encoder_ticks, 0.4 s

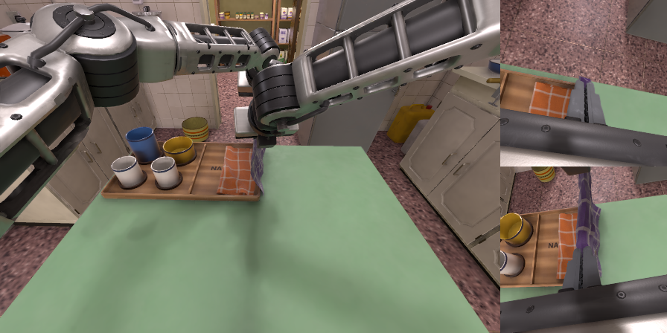R joints 125 4 -121 102 -110 50 95, 510 61 206, 68 20 -71, 28 -96 0, 2. L joints 105 6 -116 50 87 -59 -123, 699 85 199, 60 8 -80, 13 -99 0, 2. Torso joints 372. Base. Camera 123 14 452, 74 13 -67, 17 -99 0
3466,2097,671,3203,792,2622,3123,2,3247,2112,726,2614,3037,1382,648,2,372,0,0,2048

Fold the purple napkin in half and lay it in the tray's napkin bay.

3424,1966,690,3098,805,2646,3152,0,3265,2236,686,2745,3012,1434,669,2,371,0,0,2048
